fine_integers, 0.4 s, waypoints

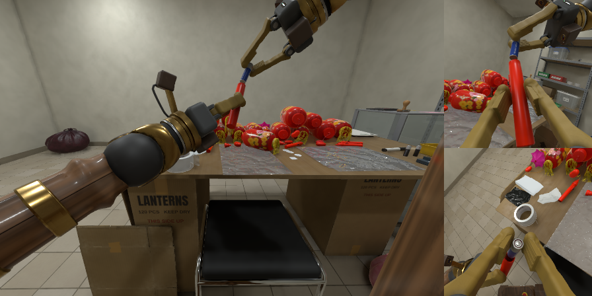R 381 -398 312, 78 22 -59, -21 -79 -57, 12. L 365 -321 226, -2 -94 33, -86 19 48, 18. Head -46 18. Camera 152 -67 241, 66 -68 -32, -72 -70 1
38130,-39821,31170,-23741,6269,-10738,1240,36508,-32086,22604,11087,-6518,8785,1843,-8015,3112

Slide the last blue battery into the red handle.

38102,-39171,30686,-23829,6168,-10654,648,36498,-32098,22607,11087,-6517,8783,812,-8023,3112
